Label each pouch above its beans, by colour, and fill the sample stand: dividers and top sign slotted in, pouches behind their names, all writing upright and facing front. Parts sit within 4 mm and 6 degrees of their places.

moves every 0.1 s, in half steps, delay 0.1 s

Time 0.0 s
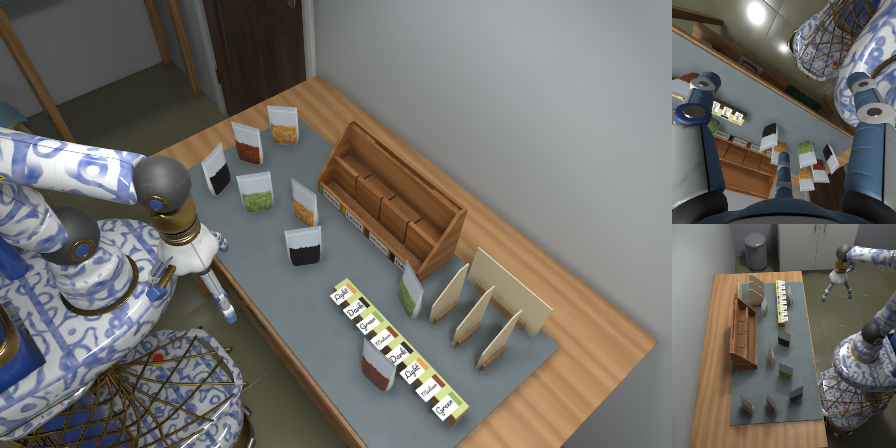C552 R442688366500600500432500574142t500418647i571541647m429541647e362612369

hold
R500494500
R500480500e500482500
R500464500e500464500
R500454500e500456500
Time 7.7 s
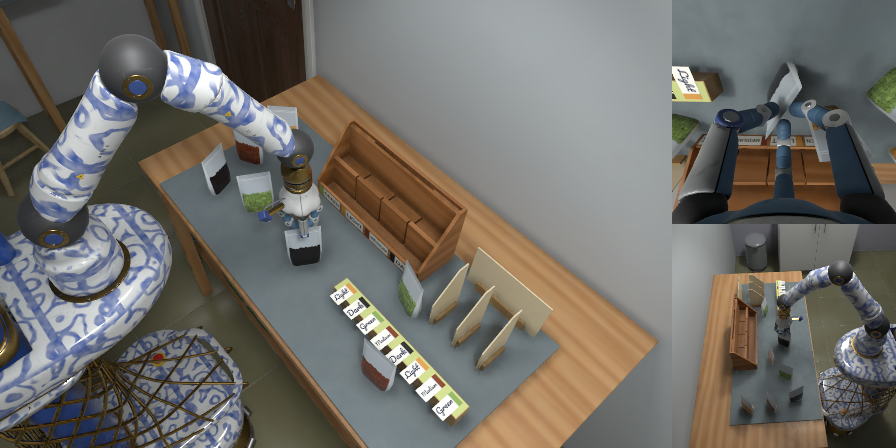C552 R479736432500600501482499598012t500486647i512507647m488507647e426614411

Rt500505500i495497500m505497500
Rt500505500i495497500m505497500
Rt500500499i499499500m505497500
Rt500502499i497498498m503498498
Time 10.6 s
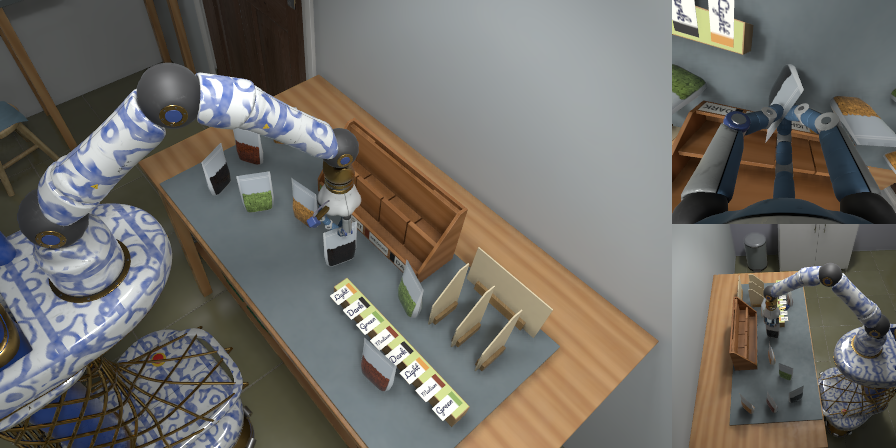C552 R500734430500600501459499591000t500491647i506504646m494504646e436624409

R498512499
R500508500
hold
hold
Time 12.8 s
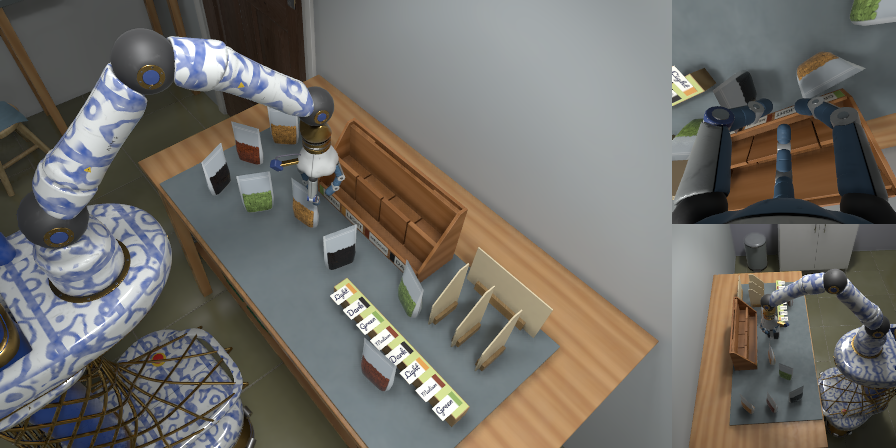C552 R487725451500600500529500596030t500477646i520511647m480512647e426618421

R464508555500550500500
R469514544498544499500
R478512531500532500500
R486508520500520500500
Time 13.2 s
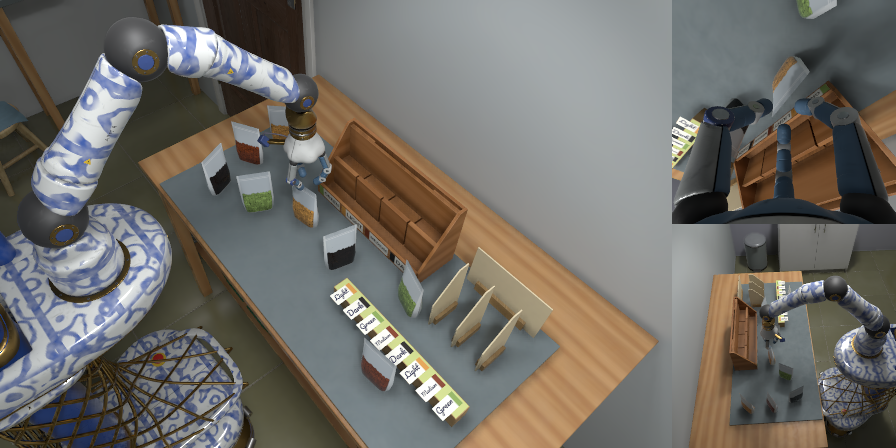C552 R479727463500600500562500578030t500477646i520511647m480512647e420618431

R494504508500510500500
hold
hold
hold
hold
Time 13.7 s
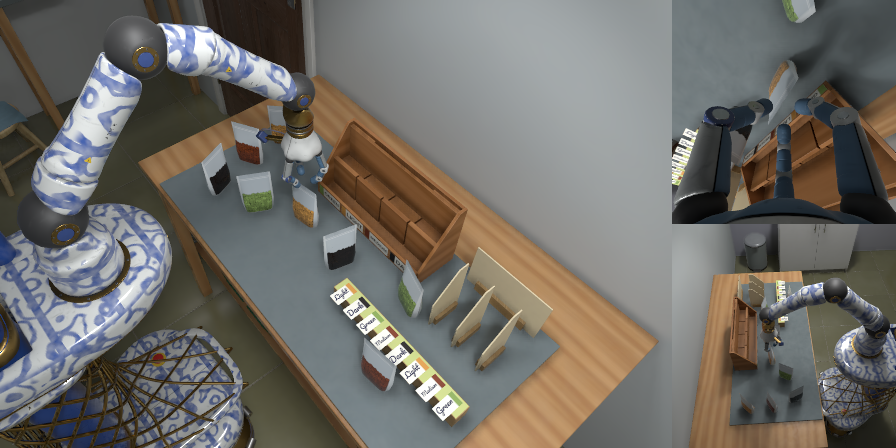C552 R479727464500600500566500575030t500477646i520511647m480512647e420618431

R500518500t500505500i496498500m504497500
R500534500500498500500
R500538497i496498500m505497500
R500532497t500505500i495497500m505497500
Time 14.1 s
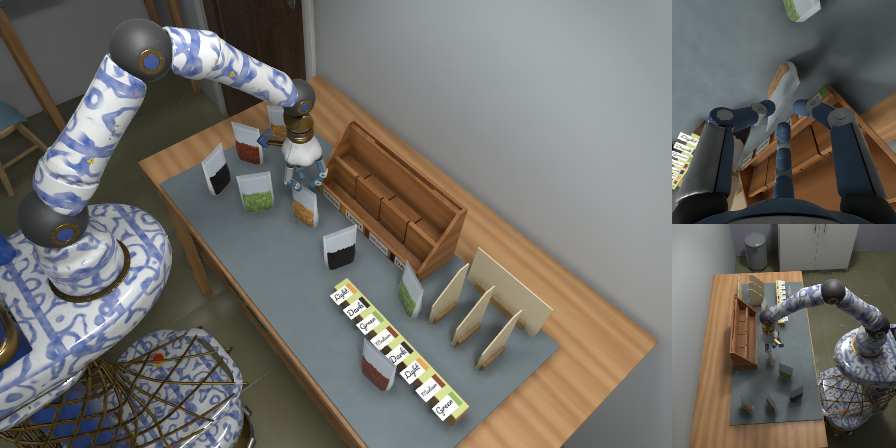C552 R479733464500600500565500576022t500481646i517510647m484509647e422621433

R498518499t500505500m505498500
Ri495497500m505498500
R498500499t500505500i495497500m505497500
Rt500505500i495497500m505497500
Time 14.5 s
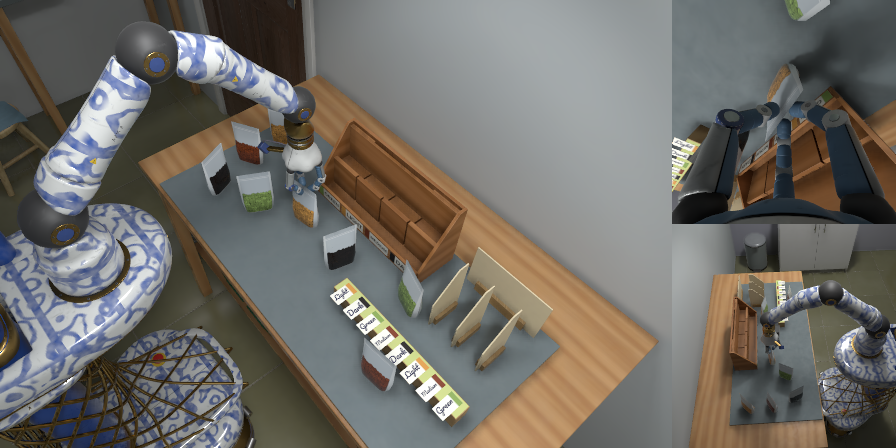C552 R478736464500600500565500576011t500486646i512507647m489507647e423622433

Rt500505500i495497500m505497500
Rt500505500i495497500m505497500
Rt500499500i495497499m501499499
Rt500503498i496497497m504497497
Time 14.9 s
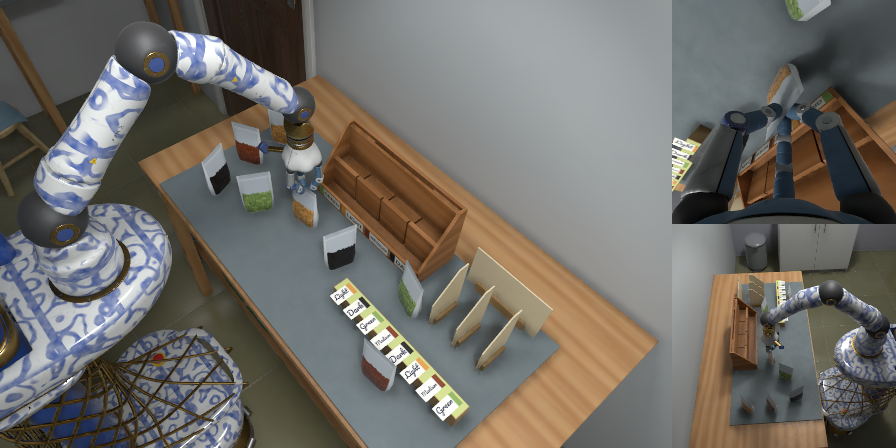C552 R478736464500600500565500576003t500490647i508505648m492505648e423622433

Rt500508496i492494494m509494494
Rt500513493i488492491m514492491
Rm514492491
Rt500511494i487492491
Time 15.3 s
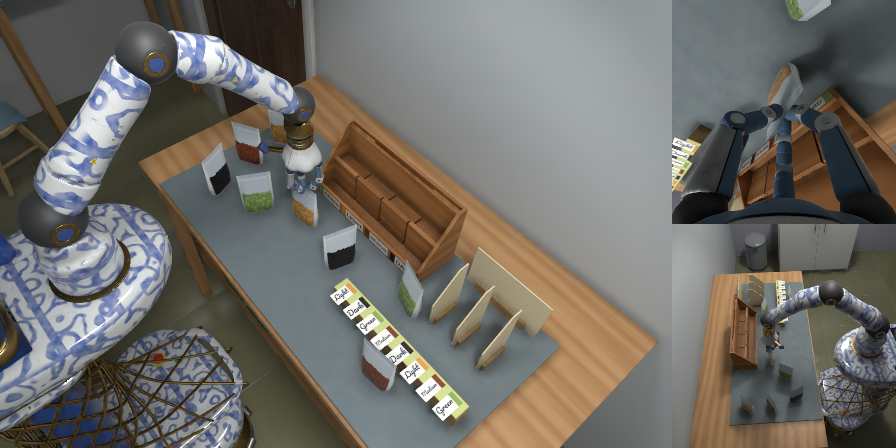C552 R478736464500600500565500576000t500491646i506504646m494504646e423622433

Rm513491491
hold
R500496500
R500482500500504500500
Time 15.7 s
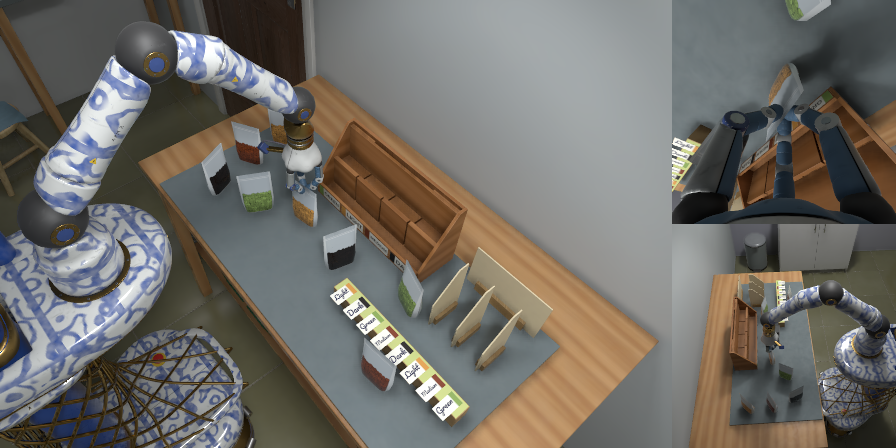C552 R478736464500600500565500576000t500491646i506504646m494504646e423622433

R502470501500508500500
R502474501500522500500
R503484500500536500500
R506490502500542500500
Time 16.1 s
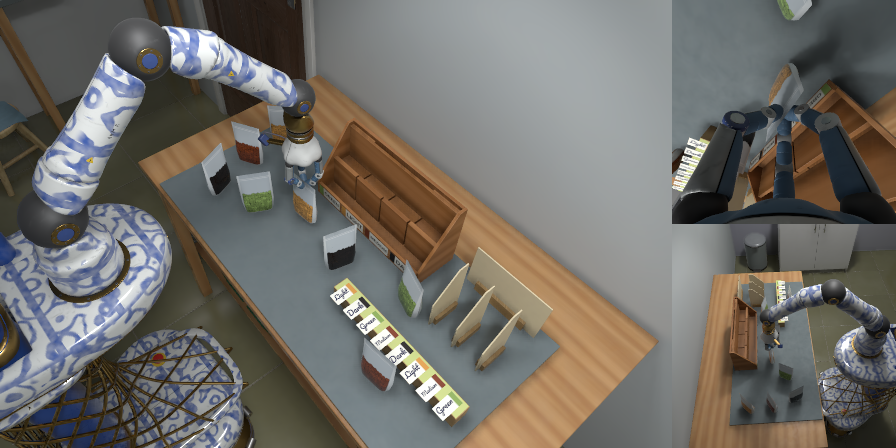C552 R479730464500600500576500565000t500491646i506504646m494504646e421620433

R506494502500544500500e491504516
R503496502500536500500
R502498501500524500500
hold
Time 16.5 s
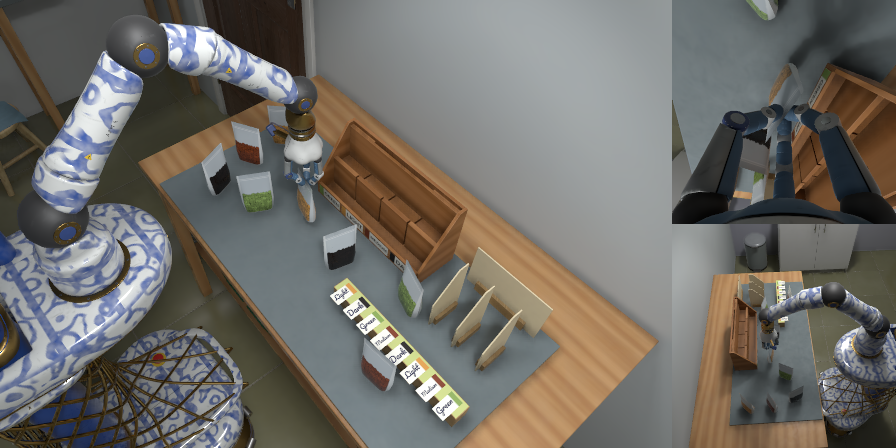C552 R480729464500600500591500542000t500491646i506504646m494504646e419621436

hold
R500498500500500500500
hold
hold
hold
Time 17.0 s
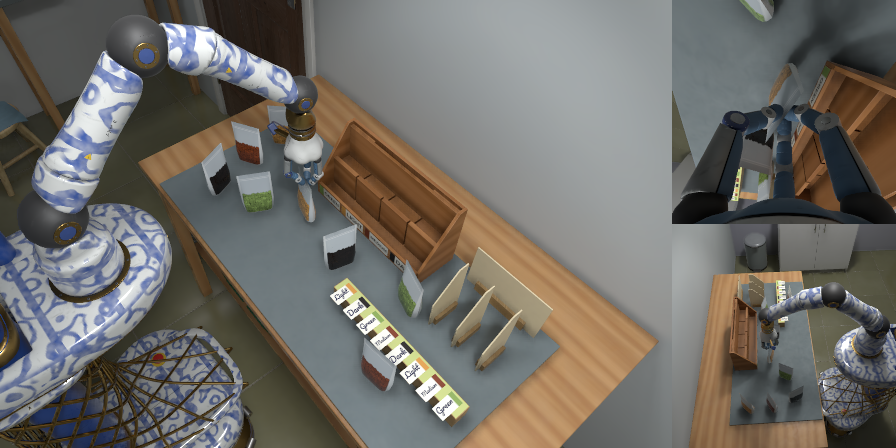C552 R480729464500600500591500541000t500491646i506504646m494504646e419621436

R500512500498500499500
R498524499
R498524499500500497500
R498518499
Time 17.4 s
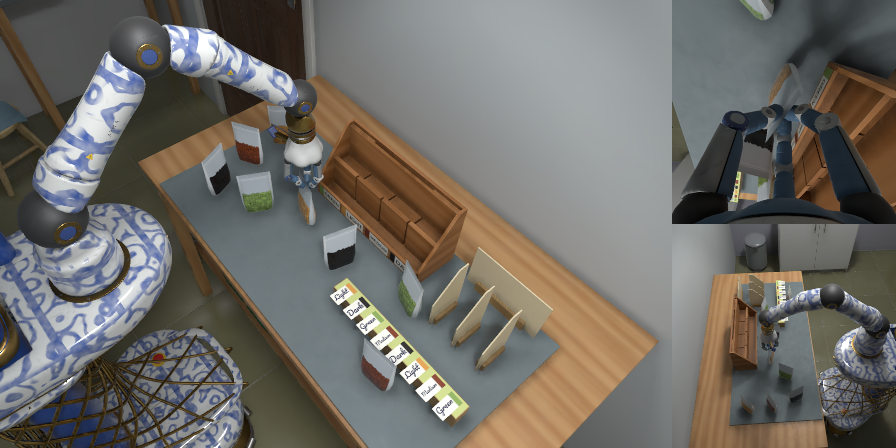C552 R479733464501600499591500541000t500491646i506504646m494504646e420622437

R500514500
R500512500
R500508500
hold
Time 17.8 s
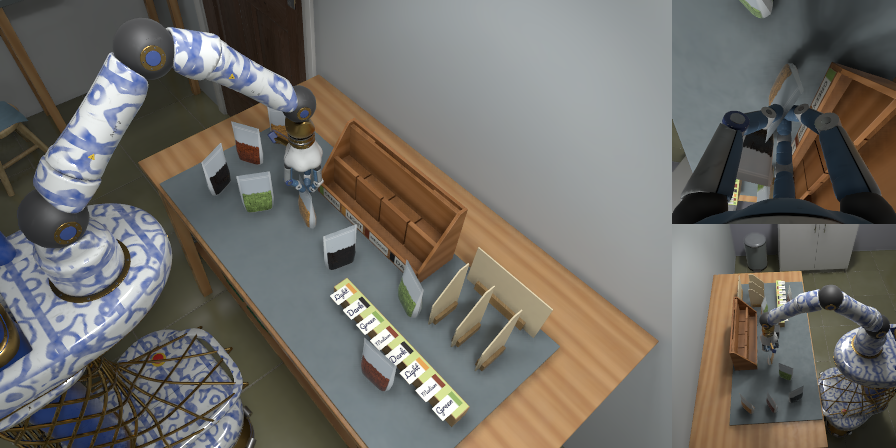C552 R479736464501600499591499541000t500491646i506504646m494504646e421623437

hold
Rt500496499i503501500m497501500
hold
Rt500496499i503501500
Rt500495500i503502500m493504503
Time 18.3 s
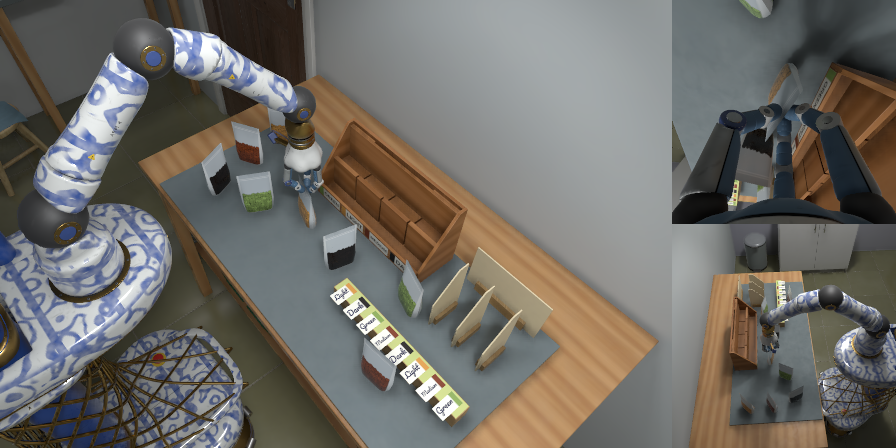C552 R479736464501600499591499541005t500487645i508505646m492505646e421623437

Rt500495500i503502500m493504503
Rt500493501i503502500m493504503
Ri503502500m493504503
Rt500497501i503502500m493504503
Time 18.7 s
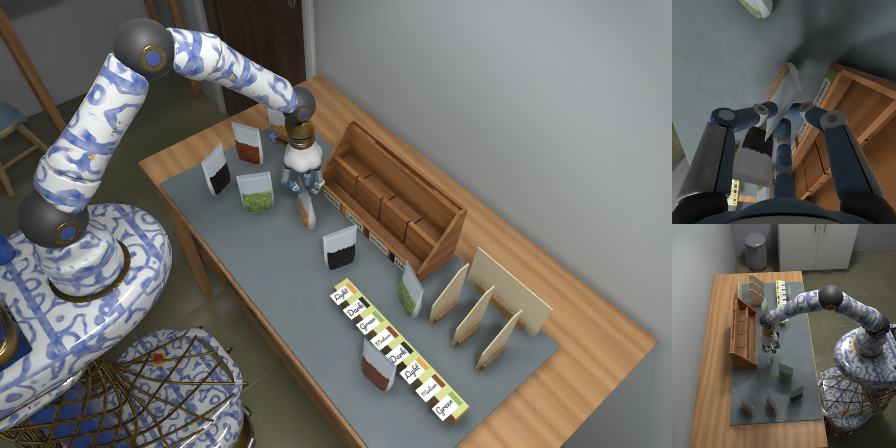C552 R479736464501600499591499541015t500482645i511506646m486508649e421623437

Ri503502500m493504502
Ri503502499m494503501
Ri503501499m495503500
Ri503501499m495503500
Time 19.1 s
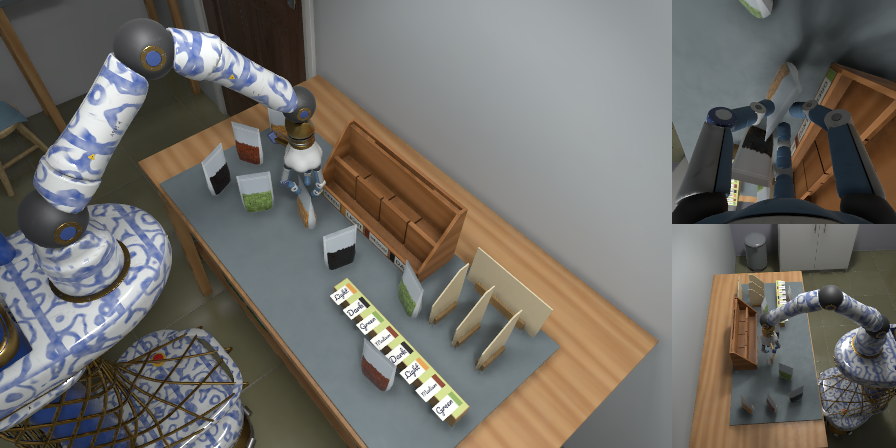C552 R479736464501600499591499541026t500479646i514509645m478513651e421623437

R500496500i510505501m489507501
R500476500i510506502m488507501
R500458500498500499500i510506501m488507500
R494454498495492497500i510506501m489506499
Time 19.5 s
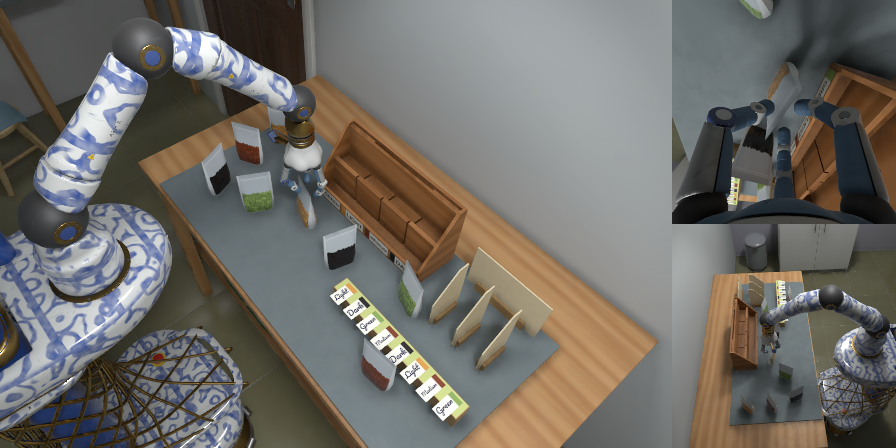C552 R479733464501600499591499541041t500479646i523513646m467519652e419621437

R487460494491480491500i509505500m489506499
R474468482486468485500m488507499
R461474473481458482500i503502500m488507498
R451486468474454482500m489506497
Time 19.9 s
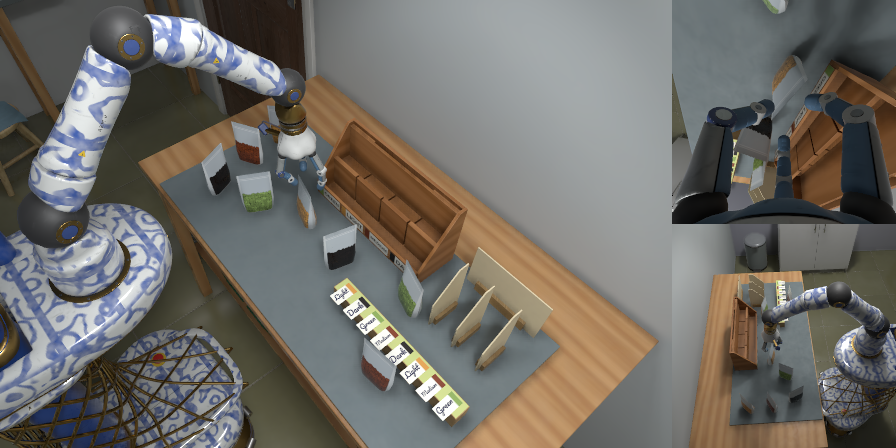C552 R477725462508599494584496553056t500479647i531518646m456525651e412616435

R446500465470454484500m489506497
R445506464467454484500m489506496
R441510462464454485500
R441510462462456488500m495503498
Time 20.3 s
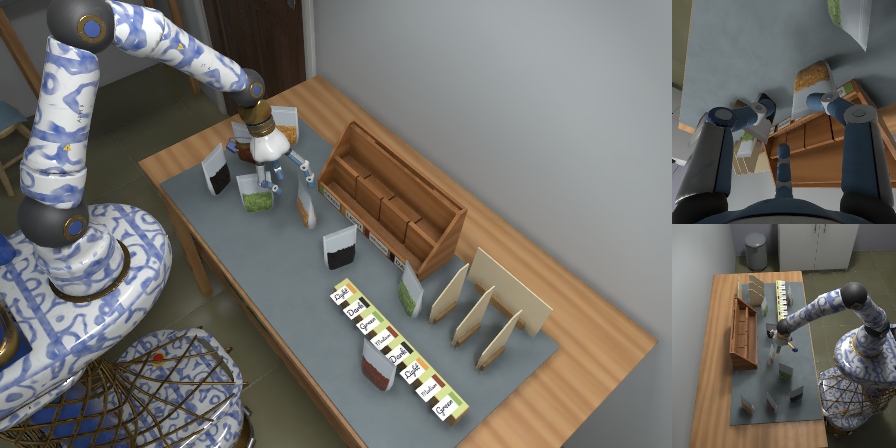C552 R466724454526595480560500580066t500479647i532519646m443532648e399609436

R443510463461458490500
R448508466464462492500
R455508471467470494500
R467506477473478496500
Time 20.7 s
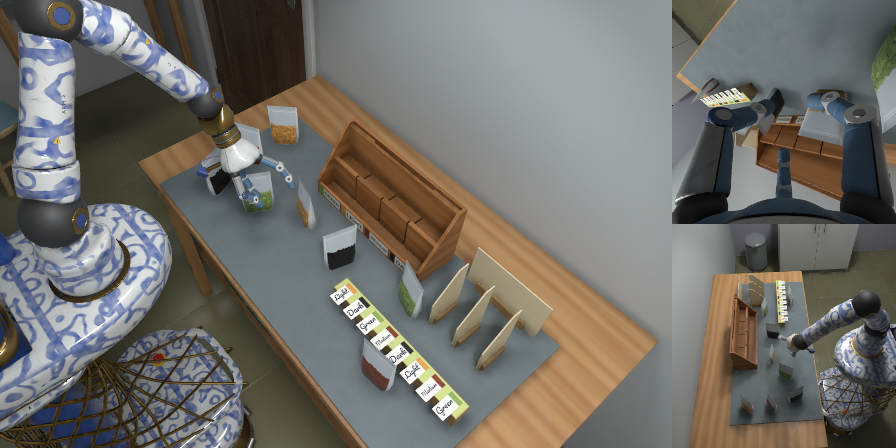C552 R454726446542585467533520592070t500479647i532519646m439535646e386609441

R479504485482486497500
R490502493491494499500
hold
R500500500
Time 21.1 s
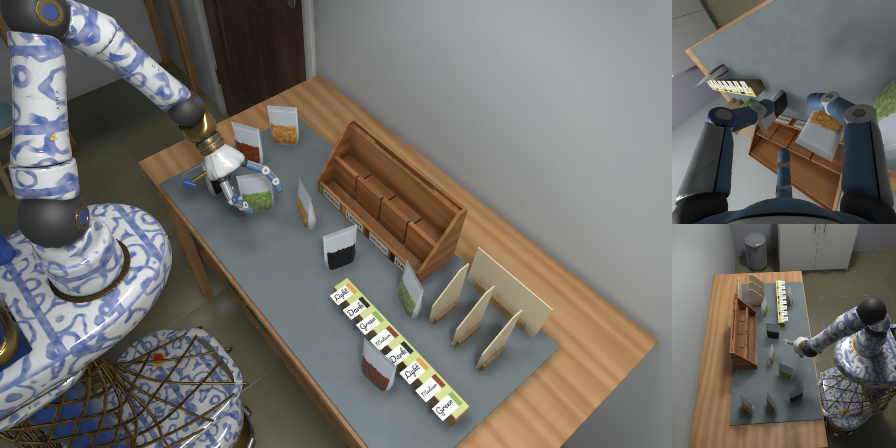C552 R449727442548578461522532592070t500479647i532519646m439535646e380610444

hold
hold
B500495500
B500485500
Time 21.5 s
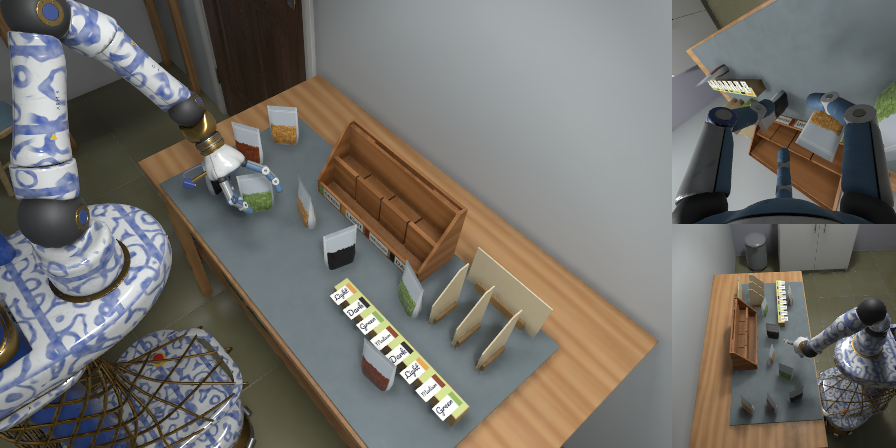C552 R449727442548578461523532592070t500479647i532519646m439535646e380610444

B501475500
B501465500
B501458500
R501500498 B501451500
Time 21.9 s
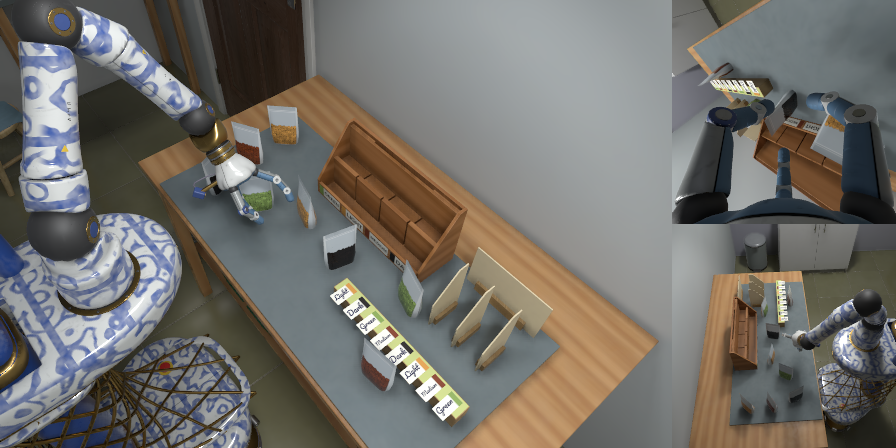C552 R460727431548578461523532592070t500479647i532519646m439535646e390610433

B501447500
B501444500
B501442499
B501444499
